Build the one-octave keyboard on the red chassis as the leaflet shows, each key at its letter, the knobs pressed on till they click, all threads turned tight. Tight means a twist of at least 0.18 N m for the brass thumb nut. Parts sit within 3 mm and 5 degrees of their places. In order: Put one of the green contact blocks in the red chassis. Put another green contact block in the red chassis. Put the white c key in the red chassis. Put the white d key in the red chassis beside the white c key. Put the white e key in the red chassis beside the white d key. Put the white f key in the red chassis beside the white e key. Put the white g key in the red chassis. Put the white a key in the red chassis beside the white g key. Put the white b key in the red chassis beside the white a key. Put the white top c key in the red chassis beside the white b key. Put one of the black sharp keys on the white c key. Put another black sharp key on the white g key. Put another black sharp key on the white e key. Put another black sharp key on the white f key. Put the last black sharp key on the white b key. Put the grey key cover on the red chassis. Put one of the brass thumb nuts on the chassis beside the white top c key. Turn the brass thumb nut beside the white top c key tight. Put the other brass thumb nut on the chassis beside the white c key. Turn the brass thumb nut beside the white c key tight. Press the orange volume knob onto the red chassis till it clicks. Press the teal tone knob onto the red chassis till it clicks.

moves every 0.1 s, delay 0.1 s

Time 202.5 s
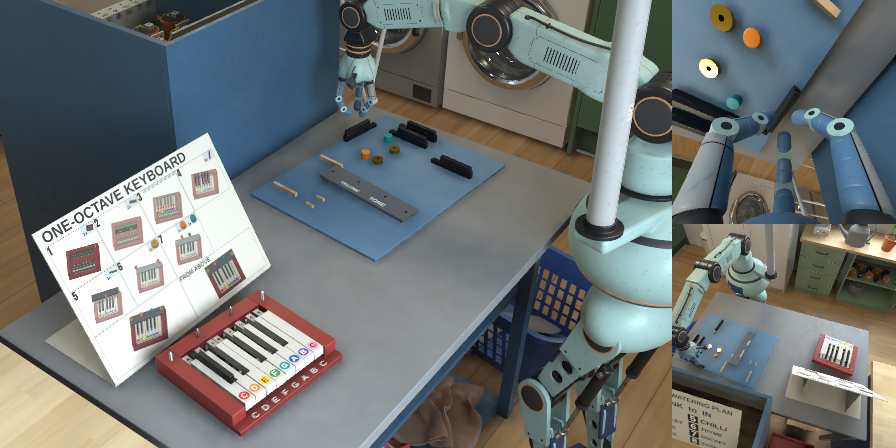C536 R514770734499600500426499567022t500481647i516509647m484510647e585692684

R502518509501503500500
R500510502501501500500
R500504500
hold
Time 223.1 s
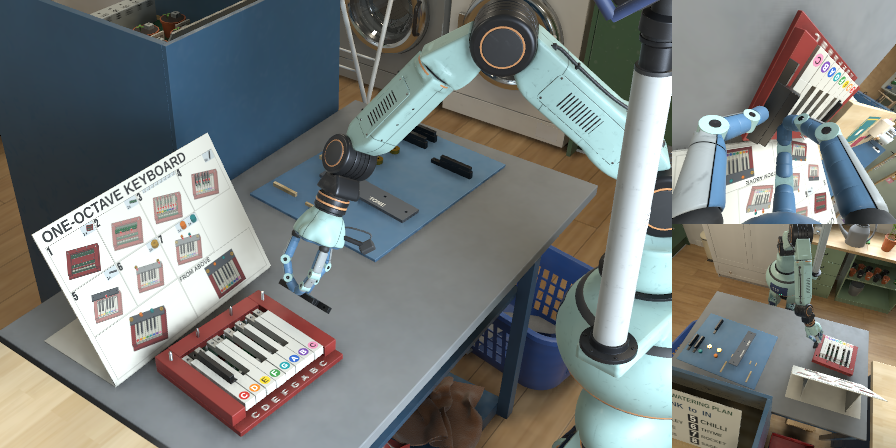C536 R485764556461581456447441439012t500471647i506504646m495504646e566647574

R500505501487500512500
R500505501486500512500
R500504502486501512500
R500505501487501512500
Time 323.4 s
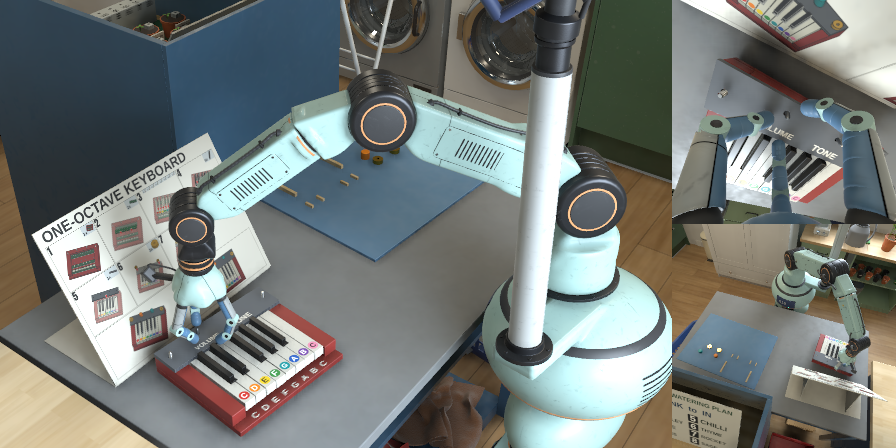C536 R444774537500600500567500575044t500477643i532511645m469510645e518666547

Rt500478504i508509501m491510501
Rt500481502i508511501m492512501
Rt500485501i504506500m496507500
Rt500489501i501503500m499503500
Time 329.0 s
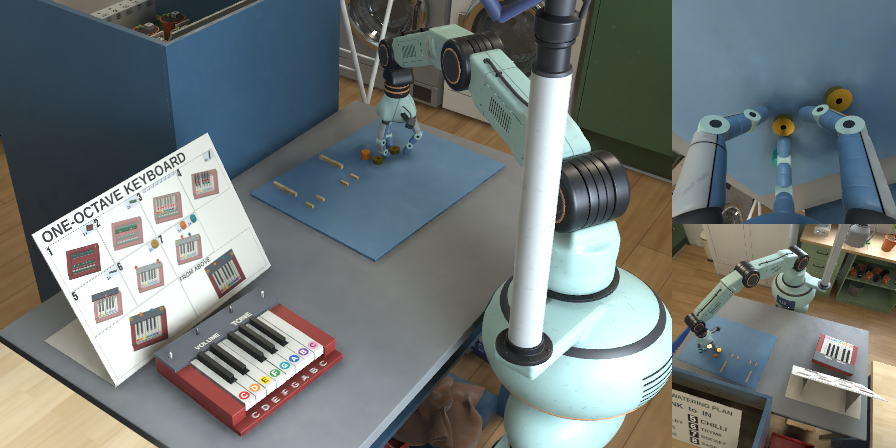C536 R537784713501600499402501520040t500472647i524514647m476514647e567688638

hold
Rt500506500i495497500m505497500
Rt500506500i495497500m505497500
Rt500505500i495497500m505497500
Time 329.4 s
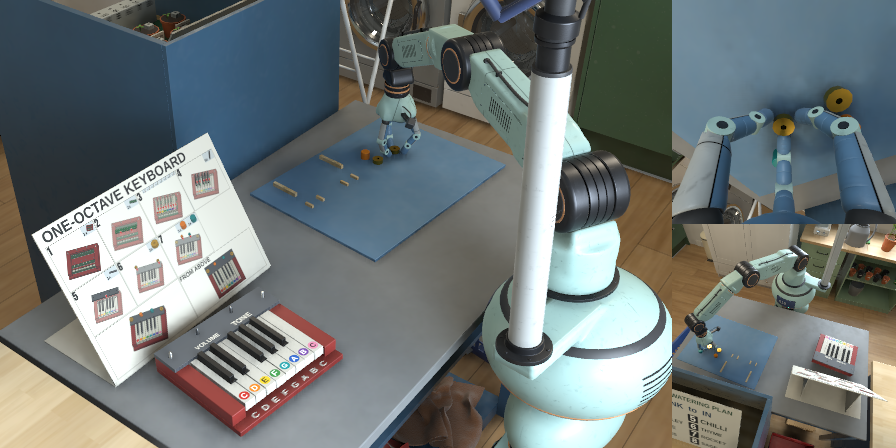C536 R537784713501600499402501520027t500479647i519511647m481511647e567688638

Rt500506500i495497500m505497500
Rt500501500i497498500m503499500
Rt500507496i491495495m509495495
Rt500513493i483490490m517490490
Rt500518490i478487485m522487485
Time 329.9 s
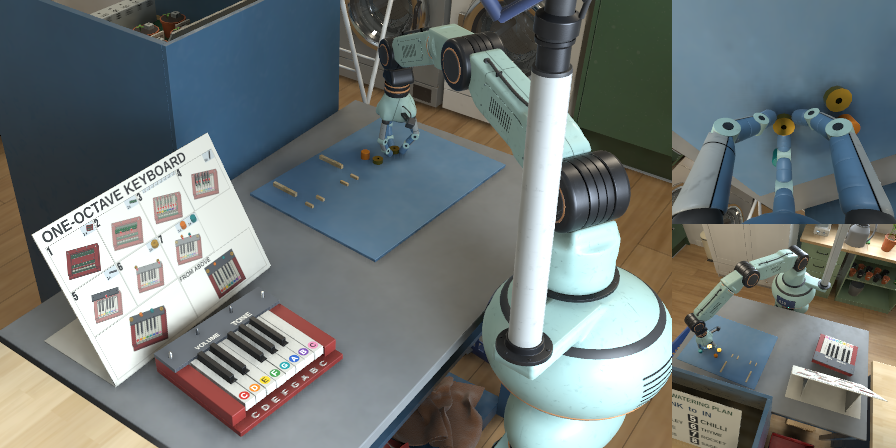C536 R537784713501600499402501520020t500482647i516509647m484509647e567688638

Rt500517491i479488486m521488486
R500497500i480488487m521488487
R500493500
R500487500
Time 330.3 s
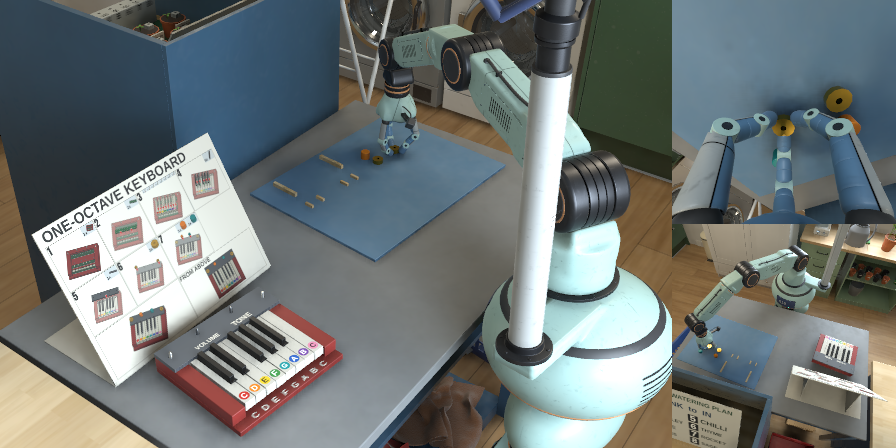C536 R537783713501600499402501520019t500483646i515508646m485509646e567687638

R500483500
R500485500
R500490500
hold
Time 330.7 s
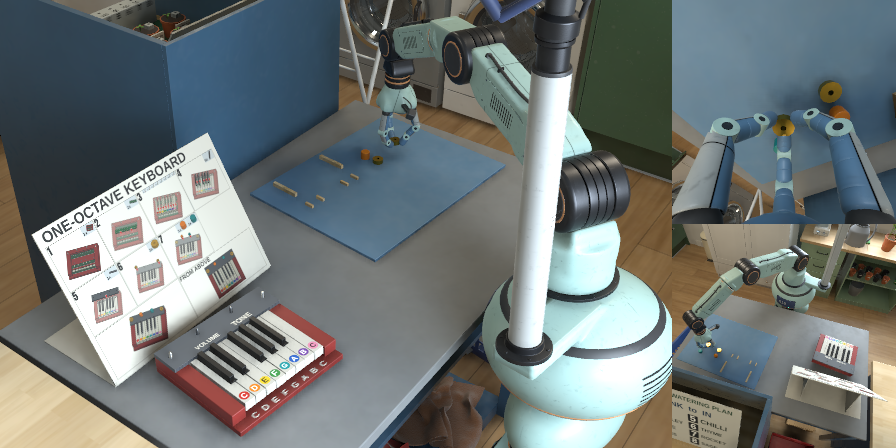C536 R537777713501600500402501520019t500483646i515508646m485509646e567684637

hold
hold
R499496496500498500500
R496492490500494500500i480489488m520487487
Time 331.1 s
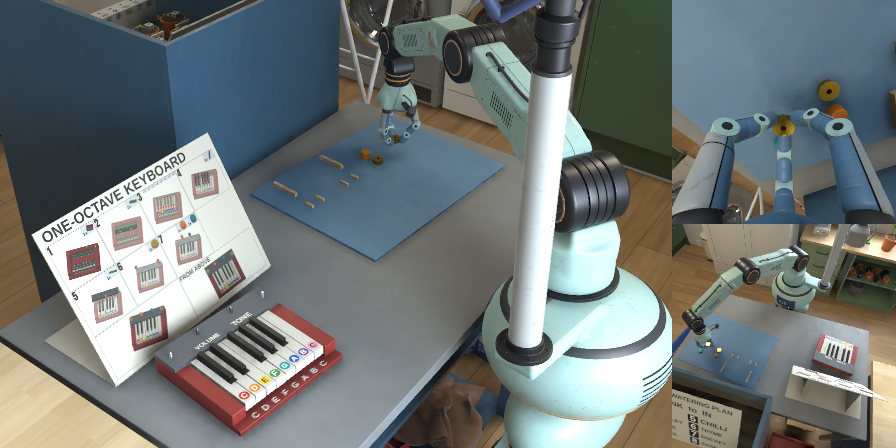C536 R537776712501600499402501519019t500483646i515508646m485509646e567683637

R490485478500487501500
R483480464500479500500
R478480452500473500500
R475485447499469500500
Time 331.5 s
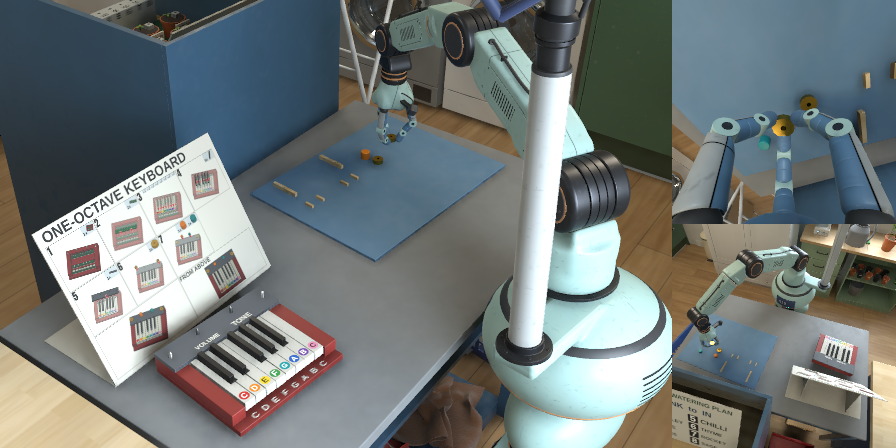C536 R531769701501600500400501495019t500483646i515509646m485509646e564665628

R474491445499467500500
R474497444499467500500
R474499443499467500500
R474500444499467500500
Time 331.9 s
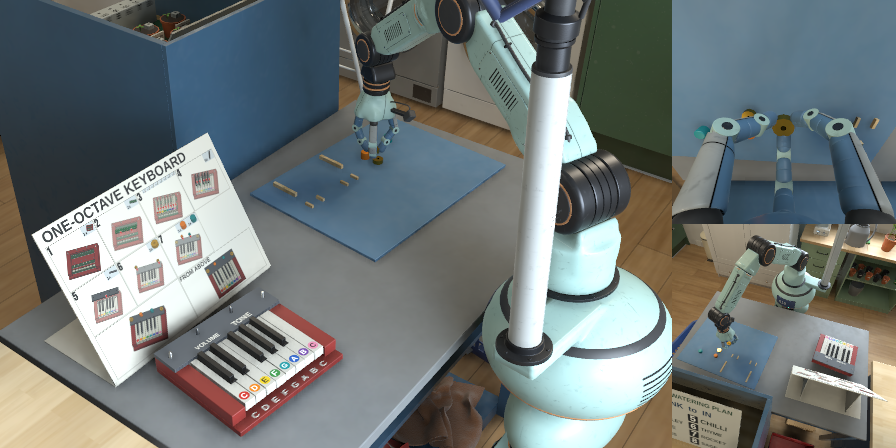C536 R520766677500600500414500448019t500483646i515509646m485509646e558651615

R474500445499467500500
R474500444499467500500
R474500444499468500500
R474500444499467500500
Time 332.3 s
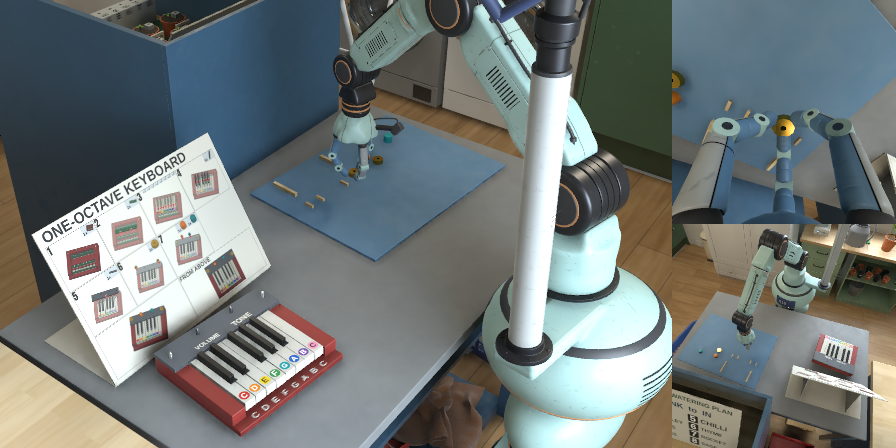C536 R508766652500600500450500414019t500483646i515509646m485509646e553644603

R474500444499467500500
R474500444499468500500
R474500445499468500500
R474500444499467500500
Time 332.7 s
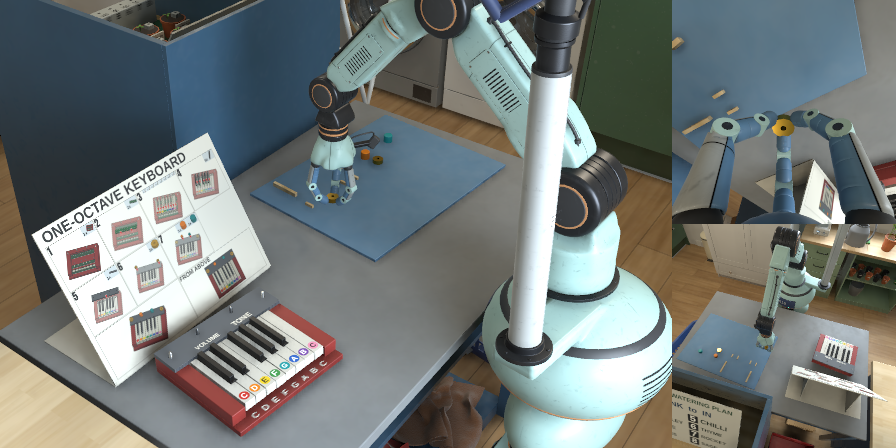C536 R497766628501600500497500400019t500483646i515509646m485509646e547641591

R474500445499467501500
R474500445499468501500
R474499444499467500500
R474500443500467500500
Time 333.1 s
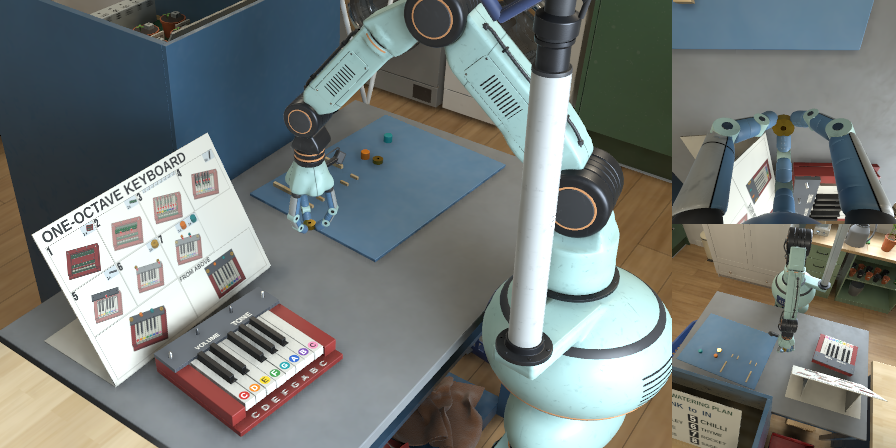C536 R486766604501600500545500411019t500483646i515509646m485509646e541640580

R473500443500467501500
R474500445499468501500
R475500447499469500500
R477500451499471500500
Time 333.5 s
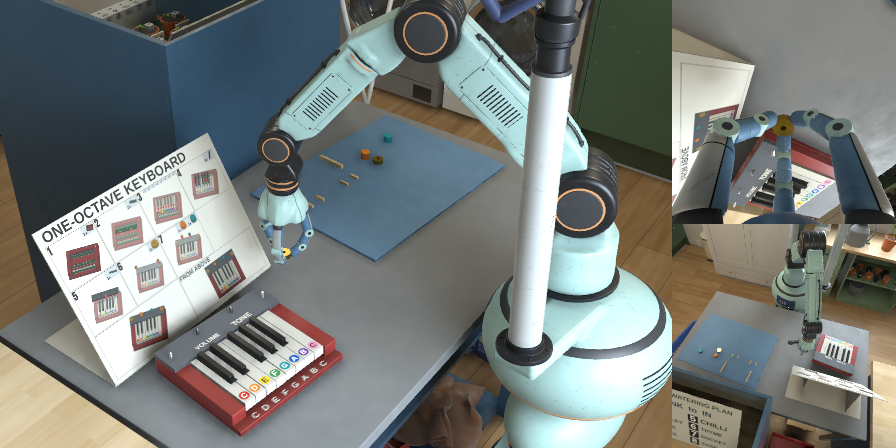C536 R474766580500600500582500443019t500483646i515509646m485509646e535642568

R483503463499478500500
R490507476500486500500
R495508489500494501500
R498508498499498501500
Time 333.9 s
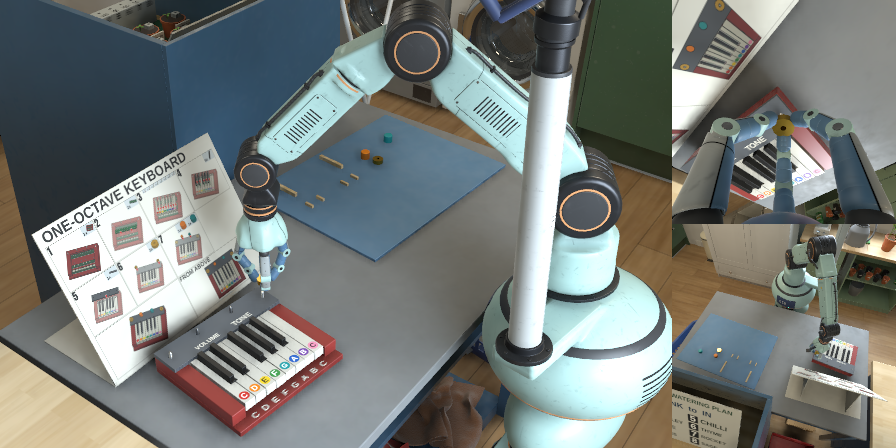C536 R468768565501600501595500468019t500483646i515509646m485509646e531645562

R500505500
hold
R500500500
hold
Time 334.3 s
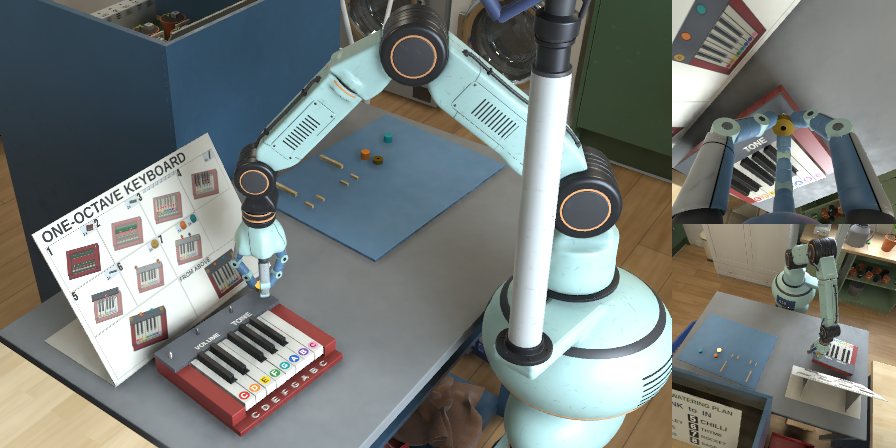C536 R468770565500600500595500469019t500483646i515509646m485509646e531646562

hold
R500501500501501500500
R501503500
R501503500
R500503500
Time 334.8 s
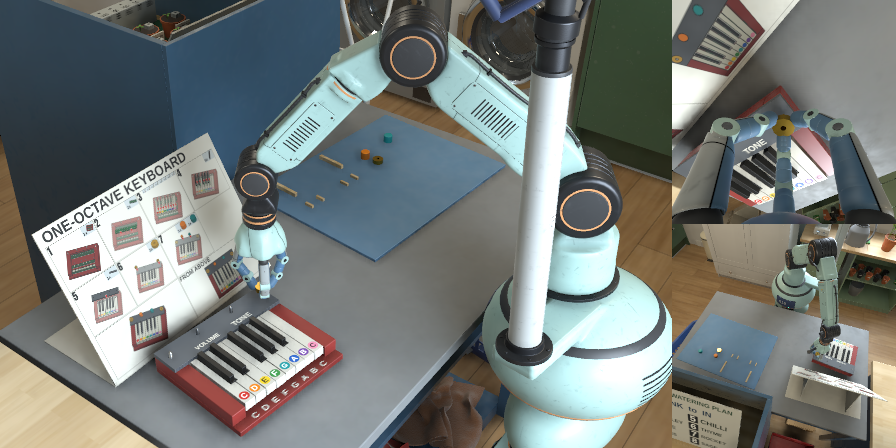C536 R468771565500600501595500468019t500483646i515509646m485509646e530646562

R500504500
R500505500
R500504500
R500503500
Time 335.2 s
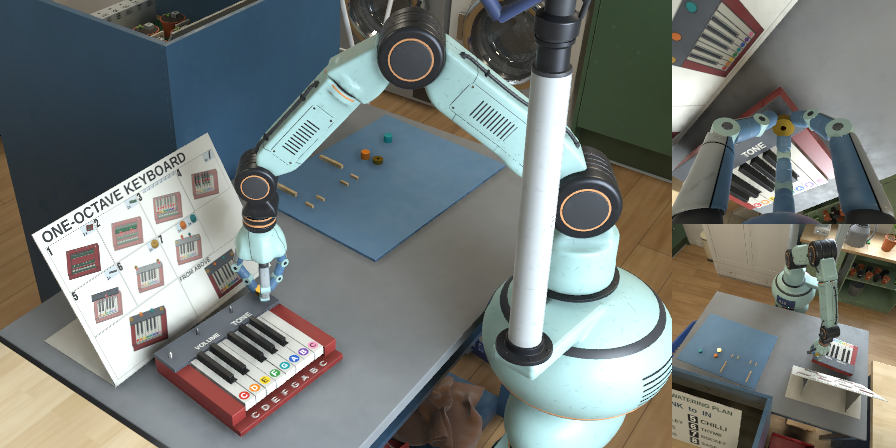C536 R468772565500600501595500468019t500483646i515509646m485509646e530647562

hold
hold
R500501500500525500500
R500501500500549500500
R501501500500559500500
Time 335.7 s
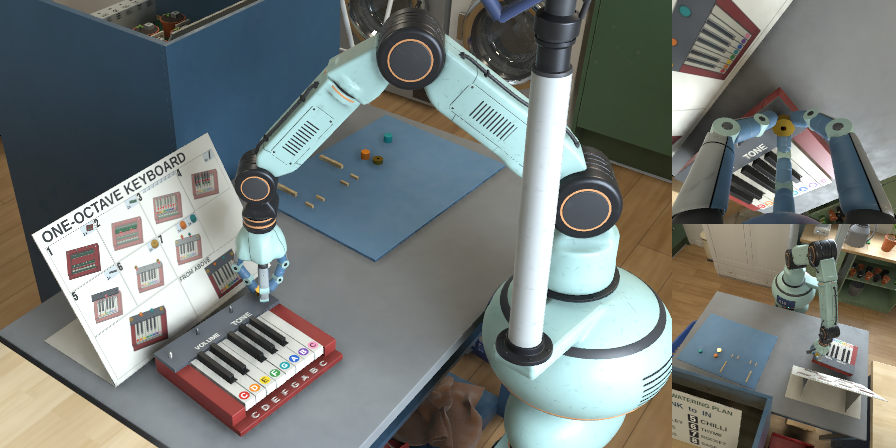C536 R468773565500600500584500446019t500483646i515509646m485509646e530648562

R501501500500560500500m520486487
R500501500500560500500
R500501499499559500500
R500501499499559501500
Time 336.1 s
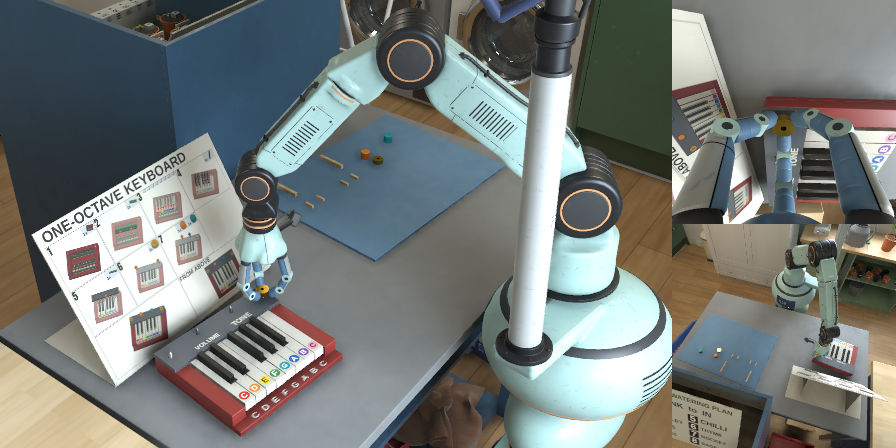C536 R468773565500600500512500401019t500483646i515508646m485509646e530648562

R500501500500559500500
R500501500500559500500
R500501499500559500500
R500501499499560500500
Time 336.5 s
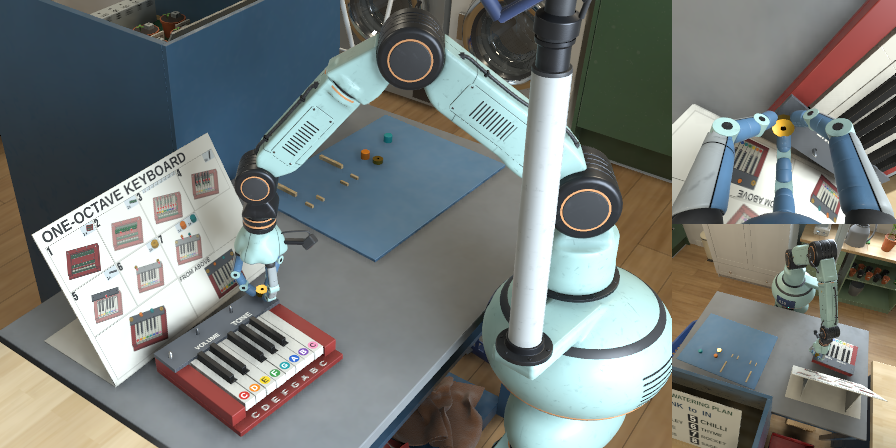C536 R468773565500600500431500428019t500483646i515508646m485509646e530647562

R500501500499560500500
R500501500499560500500
R500501500500559500500
R500501500500559500500
